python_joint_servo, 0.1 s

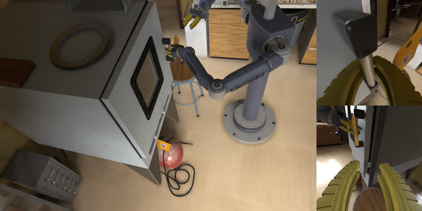R joints 82 103 -98 132 -9 6 -93, 467 -404 1148, 80 56 -21, 57 -82 -2, 47. L joints 86 18 -85 98 -136 38 -154, 670 -176 1176, 45 -81 -39, -88 -48 -1, 13. Camera 753 1187 2451, 6 -57 -82, -96 19 -20
right.servo_j([1.433, 1.801, -1.703, 2.311, -0.164, 0.098, -1.615])
right.gripper.move(0.047)
left.servo_j([1.500, 0.320, -1.485, 1.715, -2.377, 0.660, -2.686])
left.gripper.move(0.013)

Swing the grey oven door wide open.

right.servo_j([1.429, 1.803, -1.697, 2.313, -0.165, 0.099, -1.613])
right.gripper.move(0.046)
left.servo_j([1.431, 0.391, -1.443, 1.823, -2.420, 0.584, -2.664])
left.gripper.move(0.011)
